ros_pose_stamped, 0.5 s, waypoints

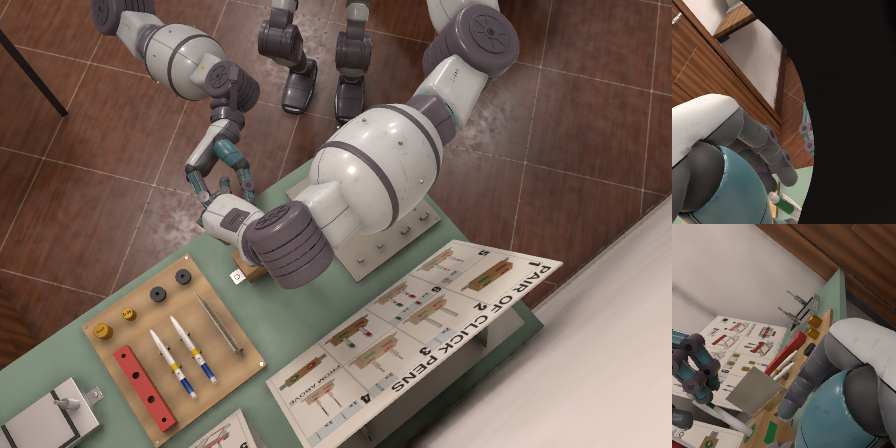R 795 -15 851, 74 67 -5, 68 -74 0, 12, tips 21 35 153, 23 81 155, 9 54 92. L 885 39 938, 0 1 -100, 36 93 0, 33, tips 21 -34 153, 34 -85 154, 9 -89 154. Base. Camera 1156 226 1838, -34 -5 -94, -17 99 0
right_pose: {position: {x: 0.7945, y: -0.0148, z: 0.8513}, orientation: {x: -0.675, y: -0.261, z: -0.643, w: 0.251}}
right_gripper: {position: 0.0124}
right_thumb: {thumb_x: 0.0212, thumb_y: 0.0348, thumb_z: 0.1531}
right_index: {index_x: 0.0230, index_y: 0.0812, index_z: 0.1549}
right_middle: {middle_x: 0.0089, middle_y: 0.0539, middle_z: 0.0922}
left_pose: {position: {x: 0.8851, y: 0.0386, z: 0.9384}, orientation: {x: -0.182, y: -0.983, z: -0.002, w: 0.002}}
left_gripper: {position: 0.0329}
left_thumb: {thumb_x: 0.0208, thumb_y: -0.0338, thumb_z: 0.1530}
left_index: {index_x: 0.0335, index_y: -0.0851, index_z: 0.1543}
left_middle: {middle_x: 0.0091, middle_y: -0.0891, middle_z: 0.1542}
base: {forward: 0.0000, left: 0.0000, turn_left: 0.000}

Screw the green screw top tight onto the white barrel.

right_pose: {position: {x: 0.7946, y: -0.0148, z: 0.8510}, orientation: {x: -0.675, y: -0.261, z: -0.643, w: 0.251}}
right_index: {index_x: 0.0224, index_y: 0.0810, index_z: 0.1543}
right_middle: {middle_x: 0.0089, middle_y: 0.0539, middle_z: 0.0924}
left_pose: {position: {x: 0.8816, y: 0.0395, z: 0.9866}, orientation: {x: -0.173, y: -0.985, z: -0.002, w: 0.002}}
left_gripper: {position: 0.0308}
left_thumb: {thumb_x: 0.0217, thumb_y: -0.0325, thumb_z: 0.1531}
left_index: {index_x: 0.0338, index_y: -0.0830, index_z: 0.1544}
left_middle: {middle_x: 0.0091, middle_y: -0.0835, middle_z: 0.1542}
base: {forward: -0.0001, left: 0.0001, turn_left: 0.000}
